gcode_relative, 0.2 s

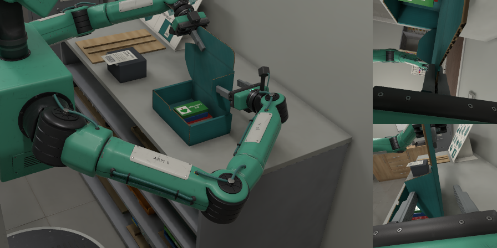R 659 -106 949, -2 98 -17, 100 2 1, 70. L 663 61 1009, 1 -88 -47, 100 1 0, 2. Base. Camera -202 -1226 1777, 44 69 -57, 86 -51 5

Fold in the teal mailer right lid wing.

T1 G91 G1 X4.1 Y22.6 Z-0.2 A0.1 B0.1 C-0.1 S56.4
T2 G91 G1 X0.3 Y0.2 Z-0.2 A0.0 B0.0 C0.0 S0.0
